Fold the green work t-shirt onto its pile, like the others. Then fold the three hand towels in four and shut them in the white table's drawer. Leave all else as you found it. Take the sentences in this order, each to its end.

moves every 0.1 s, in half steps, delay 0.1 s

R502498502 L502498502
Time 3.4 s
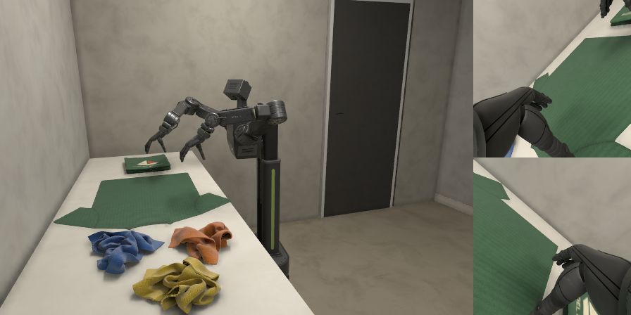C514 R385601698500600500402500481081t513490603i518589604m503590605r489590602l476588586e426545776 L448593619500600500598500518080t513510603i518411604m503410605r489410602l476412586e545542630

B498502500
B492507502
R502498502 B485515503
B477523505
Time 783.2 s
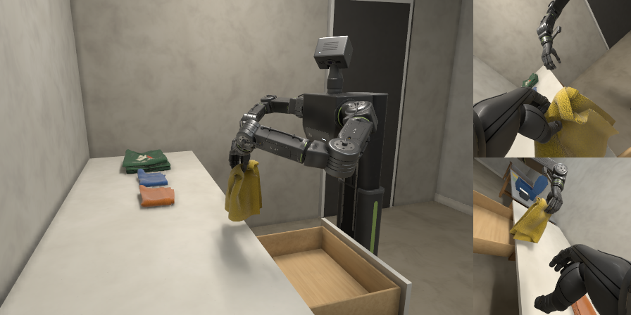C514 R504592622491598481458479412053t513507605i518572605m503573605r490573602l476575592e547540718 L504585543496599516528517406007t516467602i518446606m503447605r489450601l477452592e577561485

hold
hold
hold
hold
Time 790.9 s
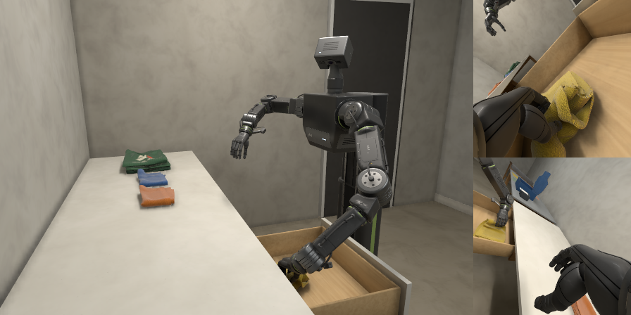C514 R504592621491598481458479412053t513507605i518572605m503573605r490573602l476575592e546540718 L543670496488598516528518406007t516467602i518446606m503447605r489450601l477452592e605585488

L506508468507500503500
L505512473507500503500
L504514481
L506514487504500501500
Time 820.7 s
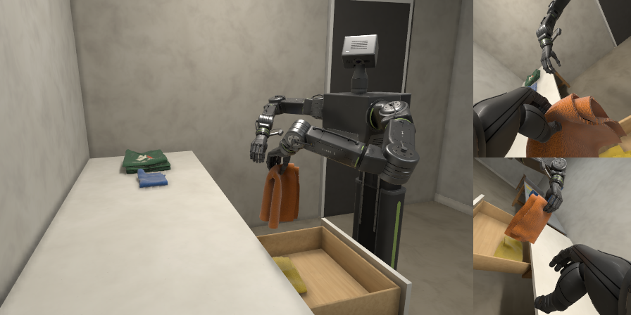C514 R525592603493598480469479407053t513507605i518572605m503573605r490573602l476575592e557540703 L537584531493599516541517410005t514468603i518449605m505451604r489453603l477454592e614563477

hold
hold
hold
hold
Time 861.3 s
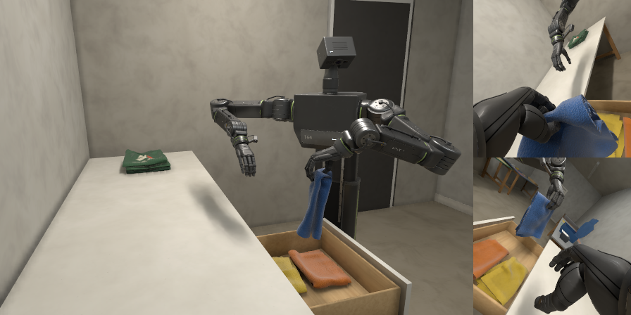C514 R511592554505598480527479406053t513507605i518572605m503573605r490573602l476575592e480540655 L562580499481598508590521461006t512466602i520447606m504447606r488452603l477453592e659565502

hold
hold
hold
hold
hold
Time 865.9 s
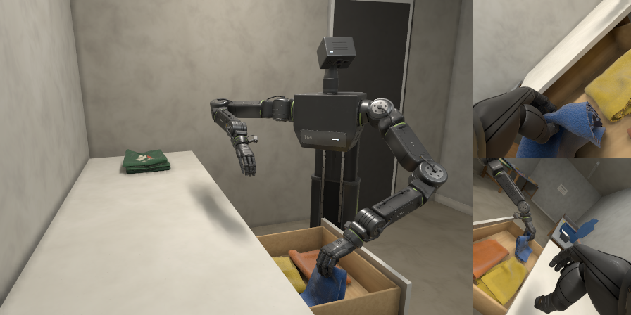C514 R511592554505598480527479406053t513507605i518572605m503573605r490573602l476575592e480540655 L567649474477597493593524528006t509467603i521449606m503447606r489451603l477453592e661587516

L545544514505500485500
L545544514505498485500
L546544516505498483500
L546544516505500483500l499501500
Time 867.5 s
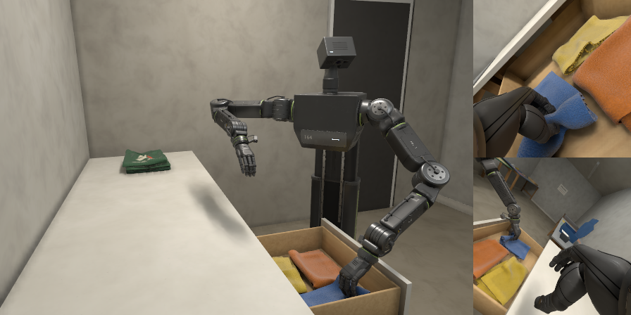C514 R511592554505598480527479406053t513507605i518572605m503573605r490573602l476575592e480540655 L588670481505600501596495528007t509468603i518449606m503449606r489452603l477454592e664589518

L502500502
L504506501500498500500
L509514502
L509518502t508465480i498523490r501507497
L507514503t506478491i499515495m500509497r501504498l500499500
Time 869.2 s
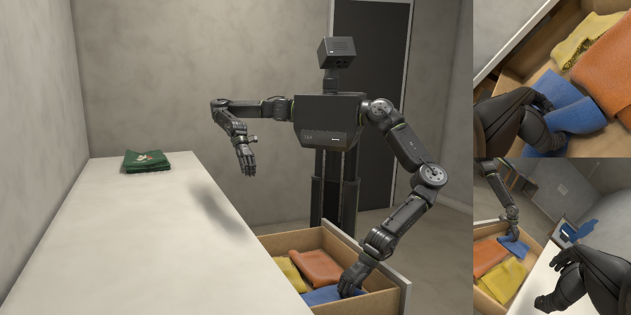C514 R511592554505598480527479406053t513507605i518572605m503573605r490573602l476575592e480540654 L589673481504600502596495529036t513485604i517437605m504435605r489437602l477435592e664590519

L502500502t500505500i500494500m500496500r500494500l500495500
Lt500505500i500492500m500494500r500494500l500496500
Lr500496500
Lt500505500i501491499m500492500r500495500l500495499
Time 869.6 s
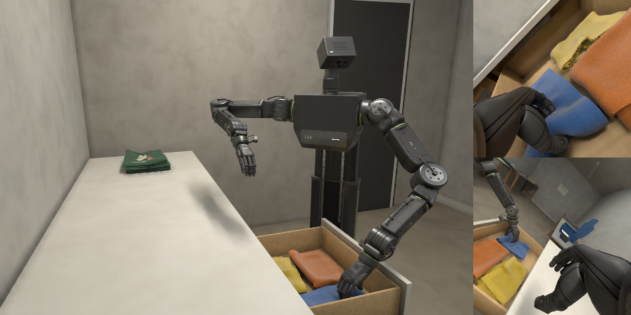C514 R511592554505598480527479406053t513507605i518572605m503573605r490573602l476575592e480540654 L589673481504600502596495529048t513491604i517431606m503430605r489430602l477428592e664590519

hold
Lt500507500i500490499m500491500r500494500l500494498
L500500502498500502500t500505500
Lt500507500i500491499m500491499r500493500l500495498
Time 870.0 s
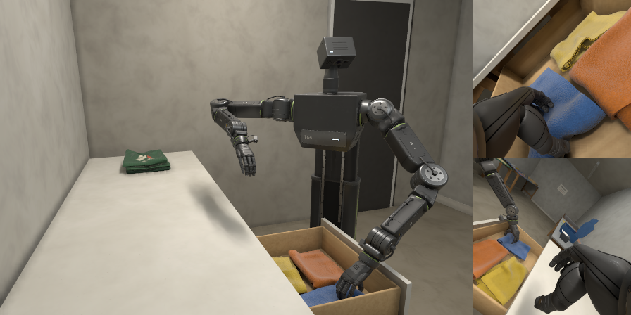C514 R511592554505598480527479406053t513507605i518572605m503573605r490573602l476575592e480540654 L589673481504600502596495529061t513496605i518422605m503422605r489424602l477423591e664590519

Lr500496500
Lt500507500i500496500m501491499r500493500l500495498
L502496502i500500501
L502486502m500495500
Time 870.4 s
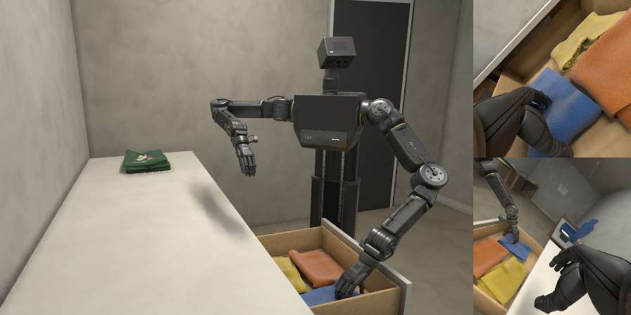C514 R511592554505598480527479406053t513507605i518572605m503573605r490573602l476575592e480540654 L589673481503600501596497529078t513504605i518413604m503414604r489418602l477418589e664590520

L504474501t500502499i500500501m500497500r500497500l499497498
L507460503t500501500m500501501
L509446502m500503501
L509432504498500502500m500504501e536464487
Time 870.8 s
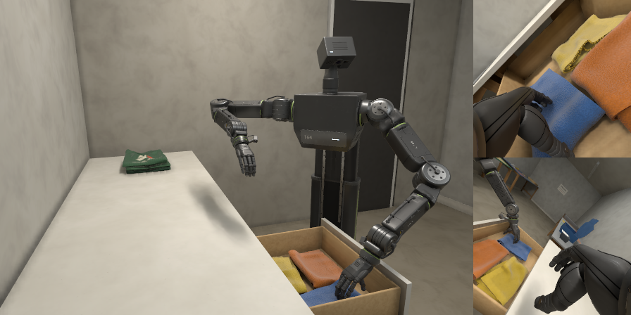C514 R511592554505598480527479406053t513507605i518572605m503573605r490573602l476575592e480540655 L590670481503600501596496529080t513507604i518413605m504409604r489413602l477416588e666589519

L507422505499502504500i500499500m500503500r500501500l500498499e538460487
L505416507499504506500i500499500
L505414507500504508500t500499500i499500500m500502500r500502500
L506414509500504508500i500501500
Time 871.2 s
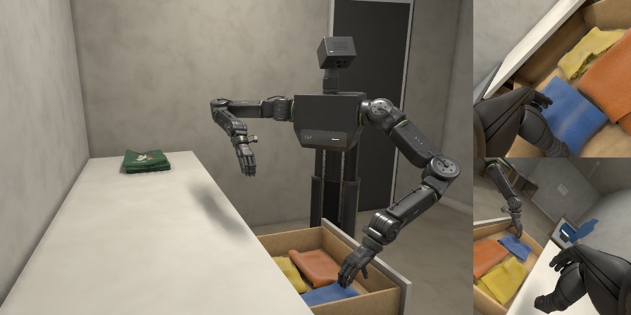C514 R511592554505598480527479406053t513507605i518572605m503573605r490573602l476575592e480540654 L591660481502600500596498529080t513508604i518414605m504413605r489413602l477416588e673583517

L506418511498504509500t500498500r500503500l500501501
L509420513498506511500t500490502i500503501m500503500r500502500
L512422518497508515500t500497500i500501500
L517424525498510519500t500493501i500504501r500503500l500502501
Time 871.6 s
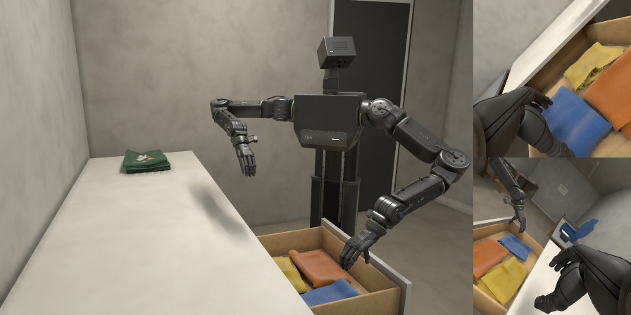C514 R511592554505598480527479406053t513507605i518572605m503573605r490573602l476575592e480540654 L592644483497600499597503526077t513505605i518415606m504415605r489416602l477416588e679576517

L523426532498510519500t500484501i500509502m500504501r500505500l500504502
L528428539498510519500t500499500i500499499m500504500l500502501
L528436541497510517500t500501499i500501498m500505500r500504500l500503501
L528444541497508517500t500504499i500495498m500500499r500501500
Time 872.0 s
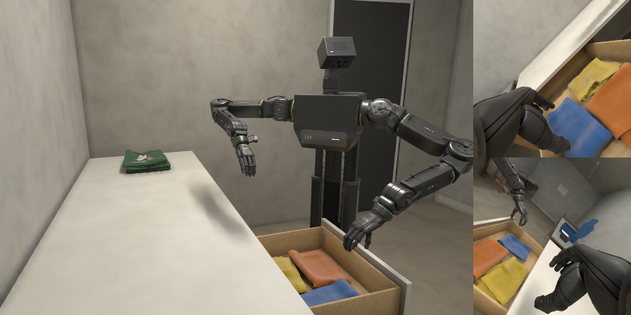C514 R511592554505598480527479406053t513507605i518572605m503573605r490573602l476575592e480540654 L595632487486599497597514520058t513493606i517424608m504419606r489420602l477419589e688568519

L523456534497506515500t500488500i500501500m500503500r500501500
L520466529498506511500t500501500i500496499r500502500l499500500
L512478520499504506500t500503499i500501499
L507488513t500507499i500500499
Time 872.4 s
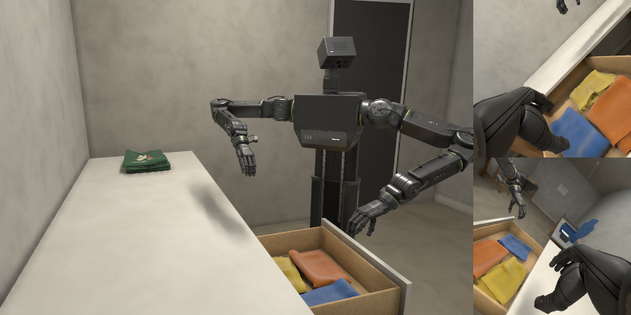C514 R511592554505598480527479406053t513507605i518572605m503573605r490573602l476575592e479540654 L598624493478597496596522516057t513491606i517421607m504422605r489422602l478423591e695559521

Li500502499
Lt500492500i500503500m500503500
Lt500501500i500502500m499500500
Lt500501500
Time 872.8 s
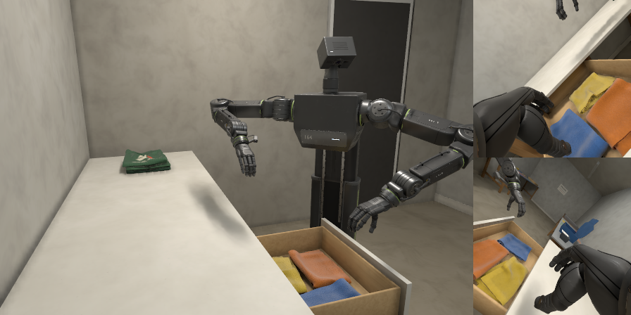C514 R511592554505598480527479406053t513507605i518572605m503573605r490573602l476575592e479540654 L599622494477597496596524515060t513496605i517423605m504424605r489423602l477424591e696558522

Lm500499500l500499500
L506498509500500502500
L510498519t500499500i500502500m500501500r500501500
L518500529499500504500t500494500i500503500m500502500
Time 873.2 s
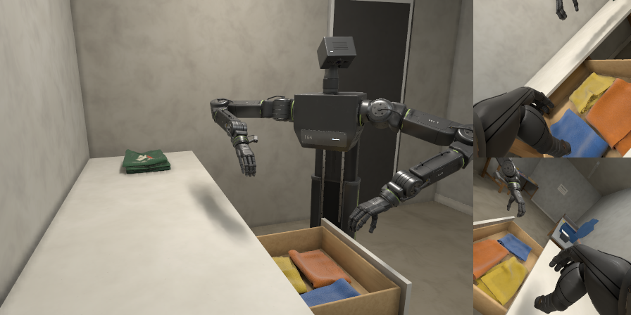C514 R511592554505598480527479406053t513507605i518572605m503573605r490573602l476575592e479540654 L599622495477597497596524515061t512497605i517424605m503424605r489423602l477423591e696558522

L522500541499500506500t500499500i500501500r500502500l500501500
L528504552500500508500t500494500i500503500m500502500r500502500l500502501
L532504559498500509500t501484499i500509500m500505500r500504500l500503501
L530506559t500499500i500501500m500501500r500503500
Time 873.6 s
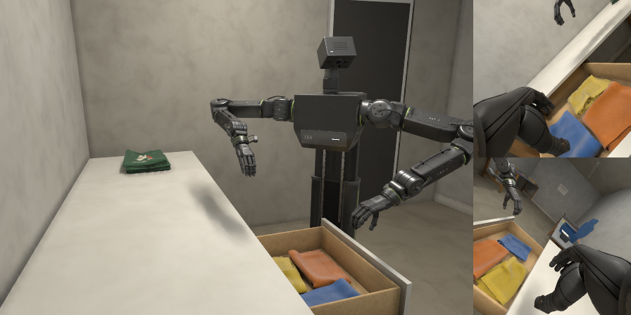C514 R511592554505598480527479406053t513507605i518572605m503573605r490573602l476575592e479540654 L603623500474596496595527515055t513494605i517426605m503426605r489425602l477424591e699553524

L527506556499502506500t501489499i500507500m500506500
L522506551499502506500t500507500i500499500m500502500r500502500l499500500
Re500502500 L517506546499502506500t500505500e515492513
L514506540499500506500e514506520
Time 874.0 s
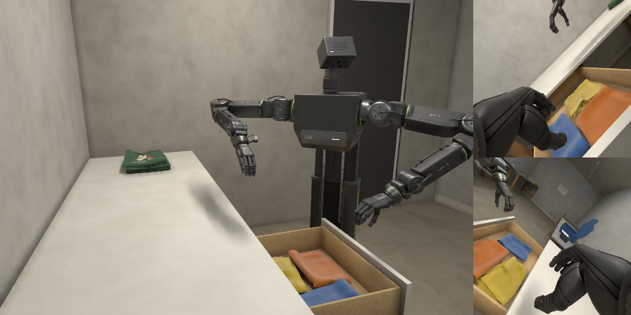C514 R511592554505598480527479406053t513507605i518572605m503573605r490573602l476575592e479539654 L607624509470595495594531514040t513484604i517432606m503431605r489428602l477426592e703548527

L511506537e517512523
L513504534499498504500
L517506535499500504500t500499500m500501500r500502500l500504500
L519510543499500506500t500492499i500504499m500502499
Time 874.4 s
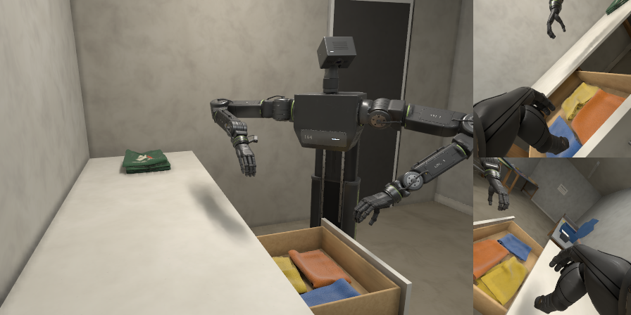C514 R511592554505598480527479406053t513507605i518572605m503573605r490573602l476575592e479540654 L609625515467594495593533514048t513491605i517430606m503430605r489429602l477426592e705549530

L522514553498500509500t500497500i500503500m500503500r500503500l500502500
L522516561498498509500t500491499i500505499m500503499l500502500
L519518566498498511500t500501500i501500500m500500501r500501500
L517524566498498511500t500498500i500502500m500501500r500503500l500504500
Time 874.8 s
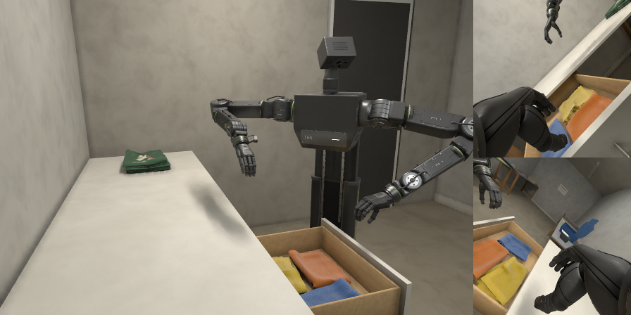C514 R511592554505598480527479406053t513507605i518572605m503573605r490573602l476575592e480540654 L611626521464593495592537514041t513487604i517433605m503433605r490432602l477429592e709553539

L513530569498496513500t501488498i500507500m500504500r500505500l500505500
L511536569498496513500t500498500i500503500m500503500r500503500l500502500
L511542569496496513500t500499500i500504500m500505500r500505500l500504500
L511546567496496513500t500499500m500501500
